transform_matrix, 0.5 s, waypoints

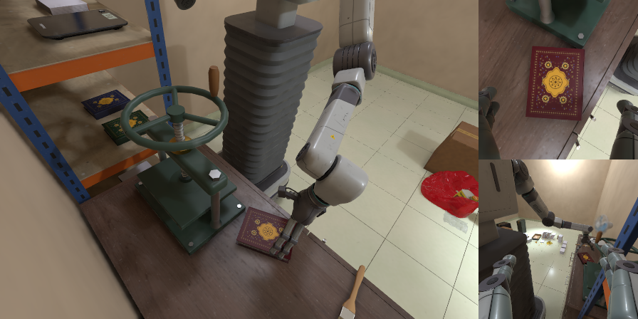R 376 -108 495, -27 93 -23, 94 31 13, 126, tips 0 -75 146, 12 74 147, -12 74 147. L 503 540 83, 18 -29 -94, -88 -47 -3, 126, tips 0 93 134, 12 -92 135, -12 -92 135. Camera 838 662 659, -52 -47 -72, -72 69 7
right matrix: -0.190 0.944 -0.270 0.376 0.186 0.305 0.934 -0.108 0.964 0.127 -0.233 0.495; gripper: 0.126; thumb: 0.000 -0.075 0.146; index: 0.012 0.074 0.147; middle: -0.012 0.074 0.147
left matrix: 0.432 -0.883 0.181 0.503 -0.835 -0.468 -0.290 0.540 0.340 -0.026 -0.940 0.083; gripper: 0.126; thumb: 0.000 0.093 0.134; index: 0.012 -0.092 0.135; middle: -0.012 -0.092 0.135

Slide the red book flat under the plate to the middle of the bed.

right matrix: -0.191 0.944 -0.270 0.377 0.185 0.305 0.934 -0.108 0.964 0.129 -0.233 0.496
left matrix: 0.446 -0.876 0.184 0.507 -0.829 -0.482 -0.283 0.544 0.337 -0.026 -0.941 0.053; thumb: 0.000 0.082 0.142; index: 0.012 -0.084 0.141; middle: -0.012 -0.084 0.141
